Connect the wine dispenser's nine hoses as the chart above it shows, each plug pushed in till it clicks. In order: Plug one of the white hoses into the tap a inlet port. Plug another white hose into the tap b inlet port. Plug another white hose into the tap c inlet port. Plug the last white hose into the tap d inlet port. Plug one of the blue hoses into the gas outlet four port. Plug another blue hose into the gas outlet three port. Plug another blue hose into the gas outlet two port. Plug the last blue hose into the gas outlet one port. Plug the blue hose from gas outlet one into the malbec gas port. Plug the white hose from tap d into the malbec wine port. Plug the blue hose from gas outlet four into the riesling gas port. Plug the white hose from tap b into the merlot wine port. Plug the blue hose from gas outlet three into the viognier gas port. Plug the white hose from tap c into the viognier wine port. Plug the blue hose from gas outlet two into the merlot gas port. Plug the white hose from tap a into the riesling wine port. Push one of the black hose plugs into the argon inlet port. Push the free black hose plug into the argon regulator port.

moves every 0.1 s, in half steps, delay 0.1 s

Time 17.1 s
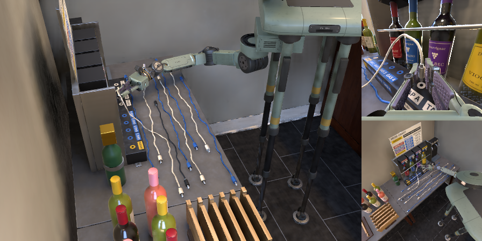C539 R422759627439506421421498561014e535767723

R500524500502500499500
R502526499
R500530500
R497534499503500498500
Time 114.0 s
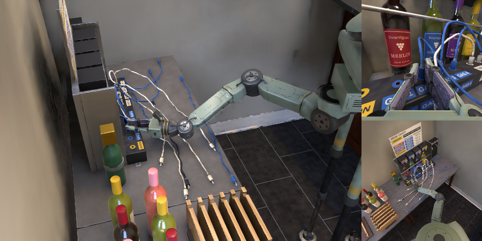C539 R437765574402503517517498598014e571733604

R498520501498500492500
R497506502499500494500
R497496502498500497500
R497494502
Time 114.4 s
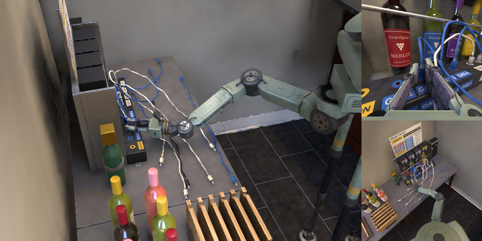C539 R436765574402504517517498598014e572732604

hold
R498494501
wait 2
R500500500
hold
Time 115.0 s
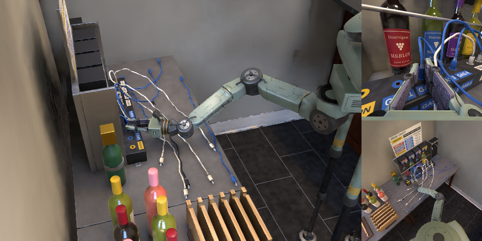C539 R436765574402505517517499598014e572731604

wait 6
R500500500500500500513
hold
hold
hold
